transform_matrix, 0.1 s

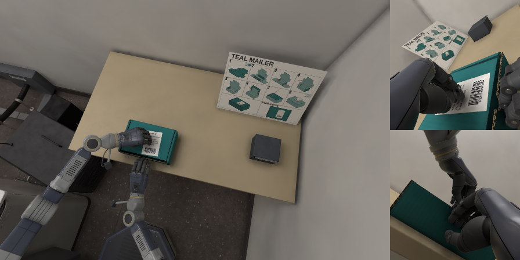R 597 8 895, 86 14 -50, 49 8 87, 13, tips 15 33 124, 21 61 125, 4 61 126, -13 61 121, -27 64 109. L 690 -5 936, 25 -41 -88, -44 76 -48, 0, tips 15 -58 117, 22 -45 123, 5 -48 123, -13 -51 122, -27 -52 110. Base. Camera 502 -275 1883, 31 8 -95, 27 -96 0
right matrix: -0.164 0.490 0.856 0.597 0.986 0.082 0.142 0.008 -0.001 0.868 -0.497 0.895; gripper: 0.013; thumb: 0.015 0.033 0.124; index: 0.021 0.061 0.125; middle: 0.004 0.061 0.126; ring: -0.013 0.061 0.121; little: -0.027 0.064 0.109
left matrix: -0.865 -0.438 0.246 0.690 -0.502 0.761 -0.409 -0.005 -0.008 -0.478 -0.879 0.936; gripper: 0.000; thumb: 0.015 -0.058 0.117; index: 0.022 -0.045 0.123; middle: 0.005 -0.048 0.123; ring: -0.013 -0.051 0.122; little: -0.027 -0.052 0.110
base: 0.000 0.000 0.000

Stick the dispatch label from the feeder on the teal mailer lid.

right matrix: -0.164 0.490 0.856 0.597 0.986 0.082 0.142 0.008 -0.001 0.868 -0.497 0.894; little: -0.027 0.063 0.109
left matrix: -0.867 -0.441 0.232 0.664 -0.499 0.764 -0.409 -0.008 0.003 -0.470 -0.883 0.929; thumb: 0.020 -0.081 0.101; index: 0.018 -0.027 0.112; middle: 0.005 -0.038 0.118
